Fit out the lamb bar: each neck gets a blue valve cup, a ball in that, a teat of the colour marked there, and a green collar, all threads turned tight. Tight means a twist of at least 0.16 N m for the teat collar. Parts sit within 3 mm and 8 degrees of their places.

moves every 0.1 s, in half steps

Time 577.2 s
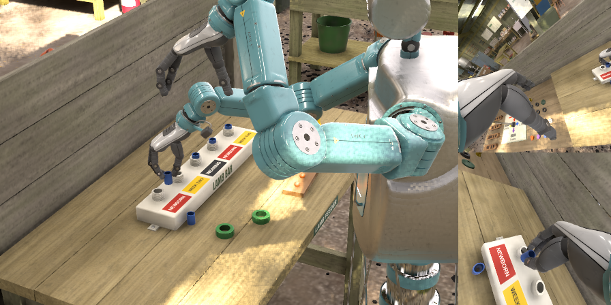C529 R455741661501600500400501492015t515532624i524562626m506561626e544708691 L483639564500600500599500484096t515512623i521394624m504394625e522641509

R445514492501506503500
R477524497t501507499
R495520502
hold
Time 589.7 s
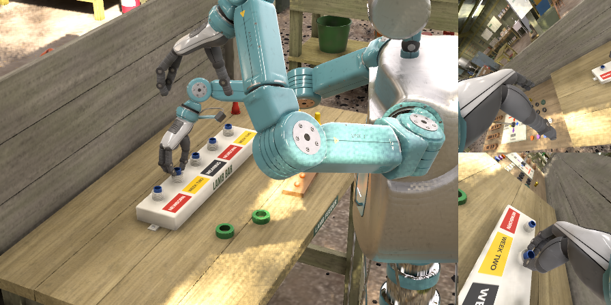C529 R459751682500600500427500432018t515529625i524563625m507560626e546702702 L483639564500600500599500484096t515512623i521394624m504394625e522641509

R500482500t500498500i500503500m500504500
R500474500t500495500i500506500m500507500
R500474500t500494499i500507500m500510499
R500484500t500496499i500504500m500507499
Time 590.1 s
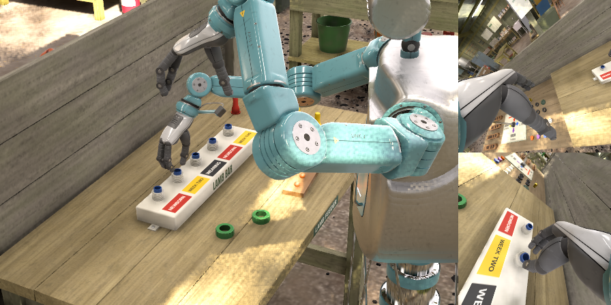C529 R459747682500600500427500432029t515524625i524569625m507568626e545701703 L483639564500600500599500484096t515512623i521394624m504394625e522641509

hold
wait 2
R500500500
Rt500496501i499505501m499496498
Rt500486502i497517502m498484487
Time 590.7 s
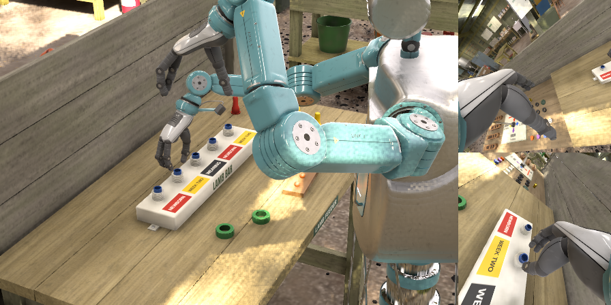C529 R459746682500600500427500432034t515522624i524572626m507570625e545701703 L483639564500600500599500484096t515512623i521394624m504394625e522641509

Rt500474501i496527500m498474469
Rt500472498i495528497m500477460
Rt500478497i494518497m501490469
Rm501498481
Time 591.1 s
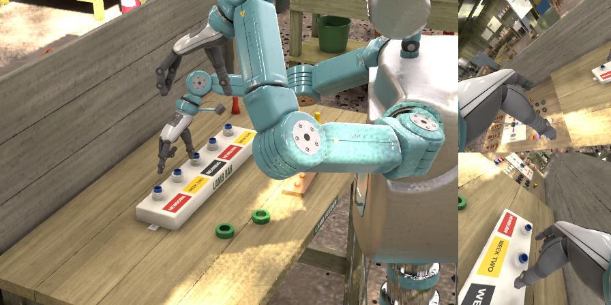C529 R459746682500600500427500432069t515490624i517605624m506543581e545701704 L483639564500600500599500484096t515512623i521394624m504394625e522641509

Ri497502499m501500491
Rm500500495
hold
hold
hold
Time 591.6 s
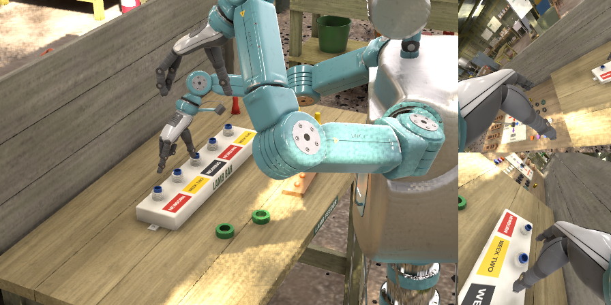C529 R459746682500600500427500432071t515488623i515603625m506544575e545701703 L483639564500600500599500484096t515512623i521394624m504394625e522641509

R506492502t500505501i500498500
R517484505500502500500t500511502i500493501
R543488512500506500500t500515501i500489500
R570496519500508500500t500513497
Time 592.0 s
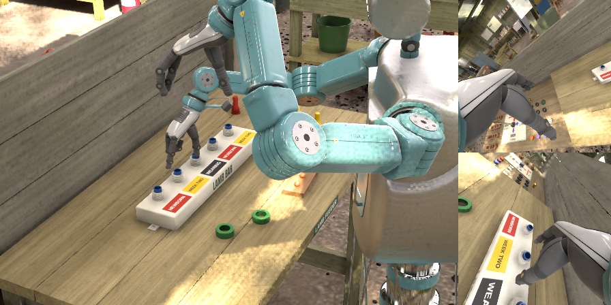C529 R465744684500600501425500434052t515500625i515592627m506544575e550703708 L483639564500600500599500484096t515512623i521394624m504394625e522641509

R590508523498514499500t500510493i500496498
R598514525498518499500t500511485i500494490e599528564
R601518523500518500500t500510485i500489482e602518561
R600518521500518500500t501510489i501490484
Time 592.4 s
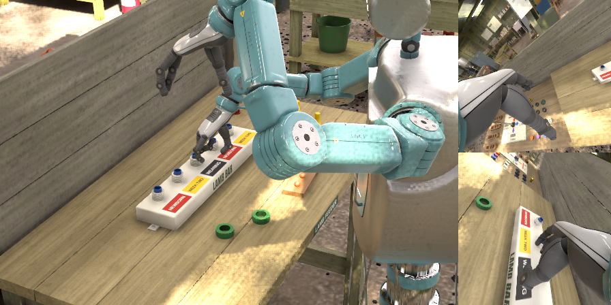C529 R486747689499600501417500444032t516515610i516580613m506544575e571709721 L483639564500600500599500484096t515512623i521394624m504394625e522641509

R601520519498520499500t501505495i501492491
R603520518498520499500i500496498
R603520518500518500500t500502499i500500499
R601518517501518498500t500504499i500499499m500500498
